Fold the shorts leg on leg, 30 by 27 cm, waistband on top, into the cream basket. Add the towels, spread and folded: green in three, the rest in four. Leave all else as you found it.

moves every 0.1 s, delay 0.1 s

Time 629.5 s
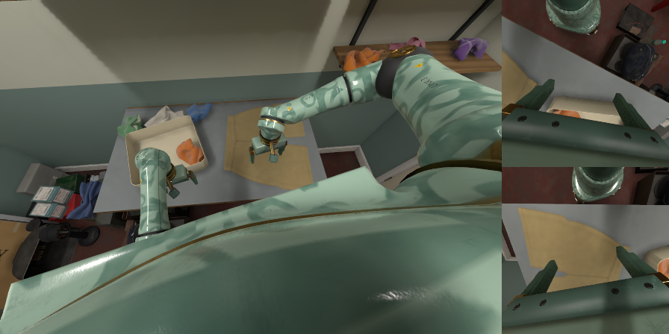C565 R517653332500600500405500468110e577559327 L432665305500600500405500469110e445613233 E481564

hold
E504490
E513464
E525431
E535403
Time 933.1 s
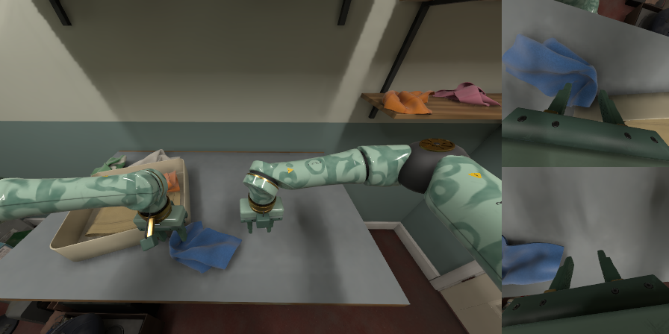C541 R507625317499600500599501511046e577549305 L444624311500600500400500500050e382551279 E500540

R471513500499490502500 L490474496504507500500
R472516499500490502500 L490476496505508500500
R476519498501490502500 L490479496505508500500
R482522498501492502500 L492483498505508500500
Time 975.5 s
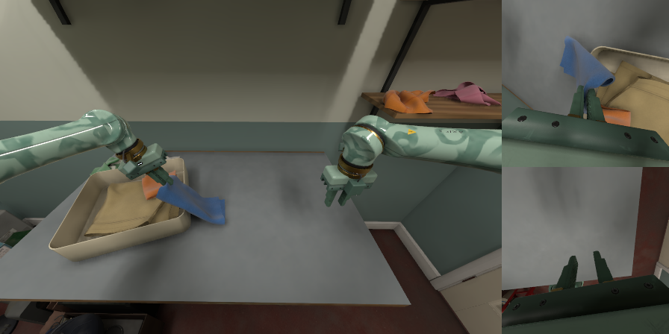C541 R562603326500600500600500508031e618536282 L436602344533594509409534475007e380547277 E500540

hold
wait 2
L492499498
L482498496
L473498493501499500500
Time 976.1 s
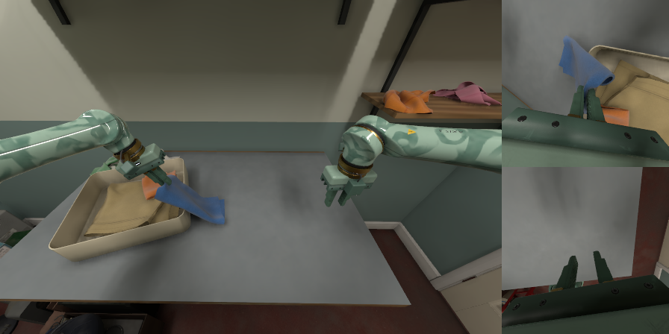C541 R562604326500600500600500508031e617536282 L433602344533594509409534475007e380547276 E500540

L468498492501498500500e487497481
L465499492500498500500e488496482
L465500492
L466503491500499500500
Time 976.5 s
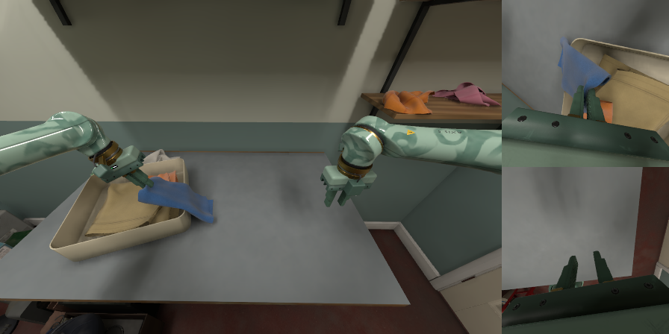C541 R562604327500600500600500508031e618536283 L421601342533594510410534473007e374546269 E500540

L466505491
L467509490
L468513490
L468514490
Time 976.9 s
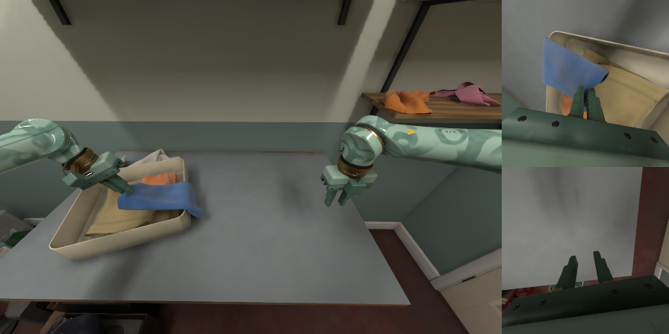C541 R562604327500600500600500508031e618536282 L406604338533594510410535473007e370547261 E500540

L467514490
L467513490499500502500
L467512489499500503500
L467512489499500504500
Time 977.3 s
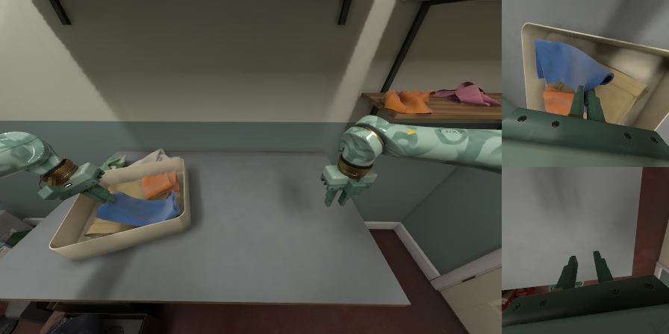C541 R562604326500600500600500508031e618536282 L390611333532594510410533472007e368549256 E500540

L466512490499500504500
L465510490499500504500
L465507490499499505500
L465504489498499507500
